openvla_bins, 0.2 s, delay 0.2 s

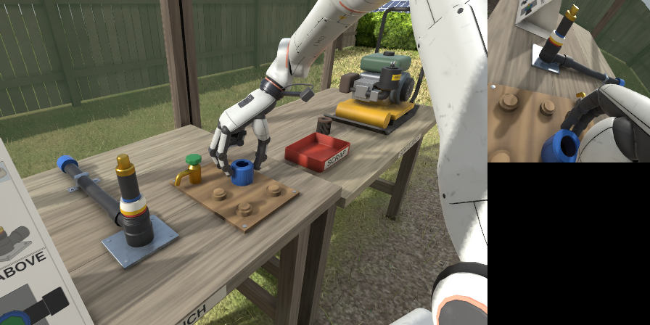R -4 7 765, 0 88 48, -97 12 -22, 55, tips 21 28 177, 34 104 178, 9 104 178, -14 57 94, -31 55 84. Base. Camera 427, 0 -88 -48

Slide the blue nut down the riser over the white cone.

128 128 128 128 128 128 70 129 140 126 128 123 127 128 124 127 128 128 125 128 129 125 128 128 128
